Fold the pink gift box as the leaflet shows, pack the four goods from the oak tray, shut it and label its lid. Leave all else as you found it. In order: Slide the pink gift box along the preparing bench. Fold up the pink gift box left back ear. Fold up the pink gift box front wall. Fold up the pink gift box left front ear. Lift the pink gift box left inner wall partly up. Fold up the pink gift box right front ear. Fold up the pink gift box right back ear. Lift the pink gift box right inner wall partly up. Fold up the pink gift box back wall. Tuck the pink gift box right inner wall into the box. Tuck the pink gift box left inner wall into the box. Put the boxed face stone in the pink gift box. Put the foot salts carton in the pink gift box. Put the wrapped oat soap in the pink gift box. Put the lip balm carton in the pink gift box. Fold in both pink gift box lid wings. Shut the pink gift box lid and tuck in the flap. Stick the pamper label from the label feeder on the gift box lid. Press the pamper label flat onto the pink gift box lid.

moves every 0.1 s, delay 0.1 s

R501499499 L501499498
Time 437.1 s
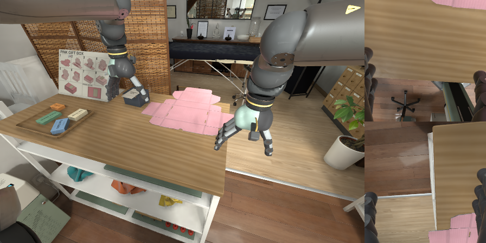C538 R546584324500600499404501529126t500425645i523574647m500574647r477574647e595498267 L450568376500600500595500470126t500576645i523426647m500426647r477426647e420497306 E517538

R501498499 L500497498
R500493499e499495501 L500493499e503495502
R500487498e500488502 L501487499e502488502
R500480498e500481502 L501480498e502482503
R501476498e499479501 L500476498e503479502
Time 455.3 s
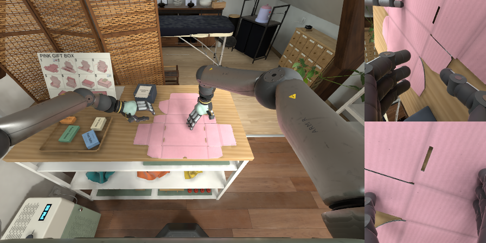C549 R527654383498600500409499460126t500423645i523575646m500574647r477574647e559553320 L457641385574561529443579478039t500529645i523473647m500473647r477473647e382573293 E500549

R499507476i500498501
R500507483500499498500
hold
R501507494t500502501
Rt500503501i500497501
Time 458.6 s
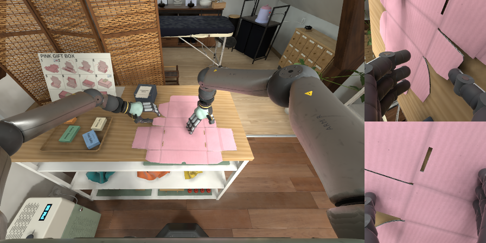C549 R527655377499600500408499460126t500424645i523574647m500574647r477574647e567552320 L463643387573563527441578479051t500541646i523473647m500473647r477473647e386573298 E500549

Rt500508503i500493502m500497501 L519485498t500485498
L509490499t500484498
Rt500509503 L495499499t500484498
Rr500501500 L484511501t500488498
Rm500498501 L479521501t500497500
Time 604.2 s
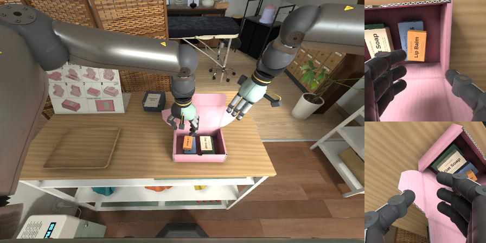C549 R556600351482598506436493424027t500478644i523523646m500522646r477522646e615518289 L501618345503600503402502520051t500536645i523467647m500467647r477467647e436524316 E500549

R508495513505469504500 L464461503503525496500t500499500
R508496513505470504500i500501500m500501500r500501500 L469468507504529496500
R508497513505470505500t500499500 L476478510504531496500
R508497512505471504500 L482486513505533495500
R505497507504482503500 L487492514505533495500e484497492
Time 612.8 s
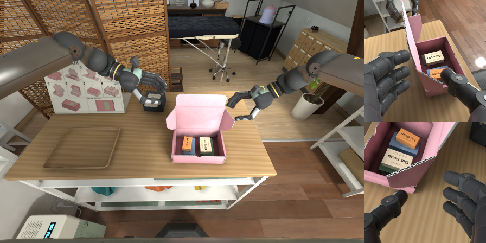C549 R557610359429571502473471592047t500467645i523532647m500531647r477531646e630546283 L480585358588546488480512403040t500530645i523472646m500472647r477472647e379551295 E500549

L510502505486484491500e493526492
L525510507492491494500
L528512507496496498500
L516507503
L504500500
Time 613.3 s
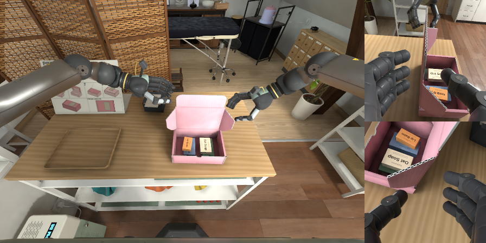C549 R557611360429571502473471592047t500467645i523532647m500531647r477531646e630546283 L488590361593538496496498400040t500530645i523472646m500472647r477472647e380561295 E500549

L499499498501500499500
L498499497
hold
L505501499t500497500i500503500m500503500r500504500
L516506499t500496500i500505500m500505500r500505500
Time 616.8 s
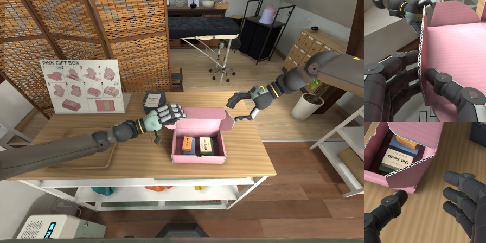C549 R557611360429571502473471592047t500467645i523532647m500531647r477531646e630546283 L499605351594490533501597525002t500509643i523485647m500489646r477492645e374583281 E500549

L500504500505500500500t500498500i500505499m500502500r500500501
Lt500496499i500506499m500503499r500502500
Li500506498
Lt500499499
L500501500498501500500t500501500i500505499r500500499
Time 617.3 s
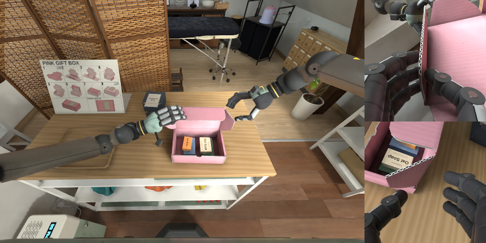C549 R557610360429571502473471592047t500467645i523532647m500531647r477531646e630546283 L499606351594487532501594533001t500507643i523486647m500489646r477492646e376586281 E500549

L500497499489501501500t500507501i500499499m500497500r500495500
L499493498479500501500t500517502i500489500m500487501r500485501e493487499
L496490497472500501500t500524502i500483500m500486501r500479501e490481498
L492488496468500501500i500485499m500483500r500481500
L485486495469500501500t500513500i500489499r500488500
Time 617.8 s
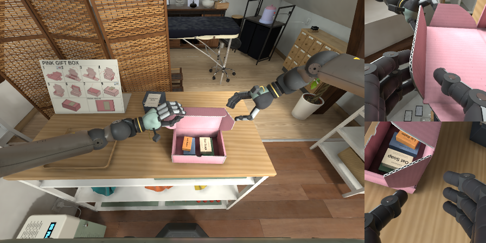C549 R557610360429571502473471592047t500467645i523532647m500531647r477531646e630546283 L498603350594499534500600501028t500524645i523473647m500478647r477477647e373581280 E500549

L478484494470500501500i500493499
L470481493471500501500i500499500
L465482494472500502500
L468491500476501506500m500499500
L474500507481501510500i500502500
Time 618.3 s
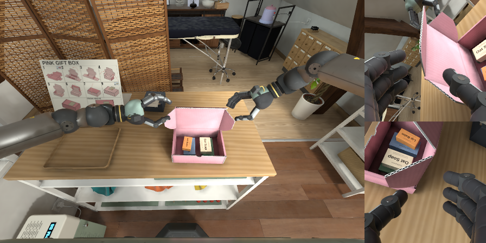C549 R557610360429571502473471592047t500467645i523532647m500531647r477531646e630546283 L484596348593520529497586449046t500533645i523467646m500469646r477468646e364568272 E500549

L479506512483501513500i500501500
L484508513483500514500e508483519
L491509512483500513500
L497511512483501513500
L504514513483501514500
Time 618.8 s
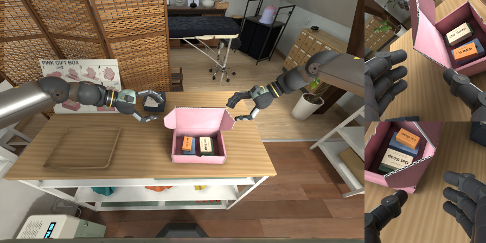C549 R557610360429571502473471592047t500467645i523532647m500531647r477531646e630546283 L475600354586549517479562425047t500533645i523468646m500468646r477468646e366559277 E500549

L510516515483501514500
L514518516483500514500
L514516515484500513500
L509509508490500508500
L503503501497500503500
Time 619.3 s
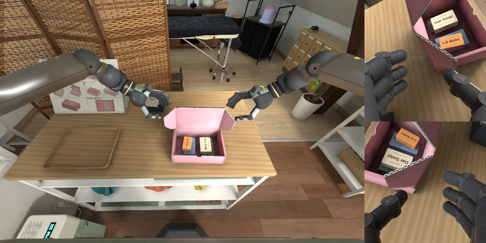C549 R557610359429571502473471592047t500467645i523532647m500531647r477531646e630546282 L480610362572570497467530411047t500533645i523468646m500468646r477468646e383554299 E500549

hold
hold
hold
L500499500
hold
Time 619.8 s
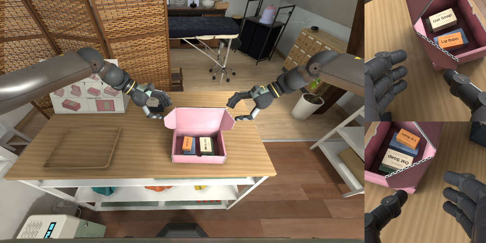C549 R557610359429571502473471592047t500467645i523532647m500531647r477531646e631546283 L481610362571571497467529410047t500533645i523468646m500468646r477468646e386553301 E500549

L500499500
hold
hold
hold
R490511500 L510511498
R481522500500501500500e494507510 L519521497
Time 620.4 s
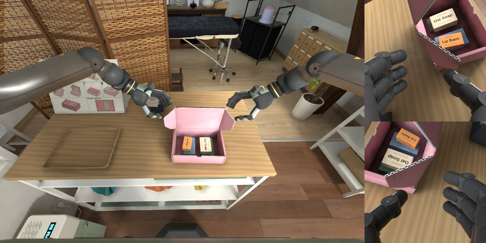C549 R557610359429571502473471592047t500467645i523532647m500531647r477531646e630546283 L481610362571571497467529410047t500533645i523468646m500468646r477468646e386553301 E500549

R480518498 L519518496
R486505496 L513506495
R487499493501500500500 L511500491501500500500
R486498492502500500500 L512498490502500500500
R485499490503500500500t500499500 L513499490503500500500
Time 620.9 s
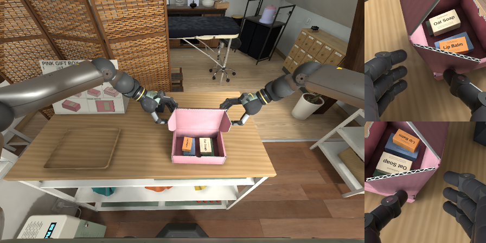C549 R549618358429571502474471592047t500467645i523532647m500531647r477531646e629549284 L489617360571571497467529410047t500533645i523468646m500468646r477468646e389557303 E500549

R485501489504500500500 L513500488504500500500
R489503485506500500500 L510503484507500500500
R492505482510500500500 L505506481510500499500
R495507480512500500500 L502508480512500499500
R497508480513500500500 L500509481512500499500t500501501
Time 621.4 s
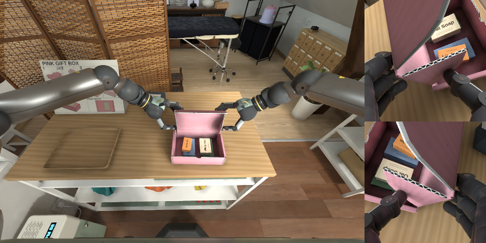C549 R543619352430571509473461588047t500466645i523532647m500531647r477531646e633552279 L495619353571571504466539414047t500533645i523468646m500468646r477468646e386560300 E500549

R498511482513501500500 L500512482513500499500
R498513484512501500500 L500514484513500499500
R498514486512500499500 L500515485513500500500i500502500e490510488
R499514487513500499500i500498500 L499515487512500500500i500503500e491509489
R501515489512500500500 L497515489512500499500t500499500e491511487
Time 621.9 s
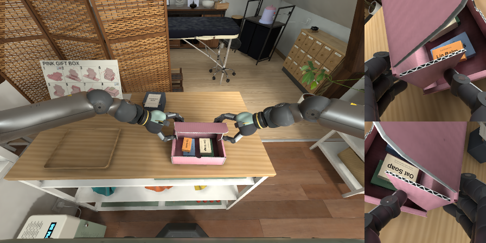C549 R542625344430567526473442577047t500466645i523533647m500531647r477531646e639556268 L495625346571567521467558426048t500534645i523466647m500468646r477468646e378565293 E500549

R504515491511500500500 L495515490511500499500i500504500
R506513496509500500500 L493510491509500500500
R508511501506500499500 L493505492506500500500i500505500
R507507503503500499500i500497499 L495502495503500500500
Rt500497500 L498502497501500500500t500501500i500507499
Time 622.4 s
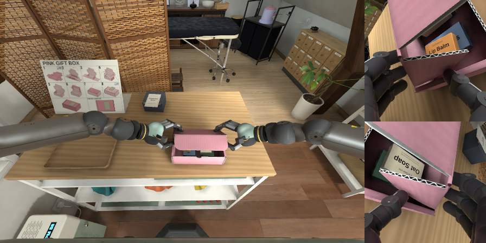C549 R544631342430561537472429565045t500469644i523533647m500531647r477531646e642559261 L492630342572561533468571437046t500532645i523465647m500468646r477468647e374570286 E500549

Ri500496499 Li500508499
R504504503501501499500t500494501 L500501500i500508498
R504504502t500493501 Lt500503500i500509498
Rt500492502 Lt500504500
Rt500491502i500497500 L497499500t500505500i500507498m500499500r500499500
